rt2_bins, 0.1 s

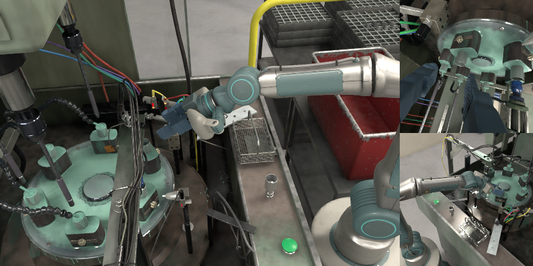R 585 -143 148, 80 -11 -59, 13 99 -1, 50. Camera 515 519 751, -2 -73 -68, -100 7 -5

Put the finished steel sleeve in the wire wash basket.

0 128 128 125 128 128 128 113
